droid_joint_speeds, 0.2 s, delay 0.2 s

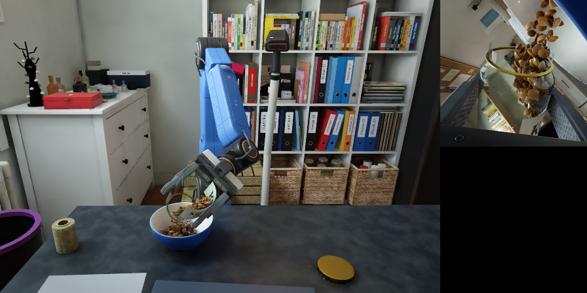R joints -12 -4 134 -122 52 100, 904 -123 136, 86 -50 -8, 35 70 -62, 85. Camera 1440 -51 446, -95 1 -32, 1 100 0

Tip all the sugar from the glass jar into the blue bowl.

[0.04, 0.05, 0.15, -0.36, 0.40, 1.06, 0.41]
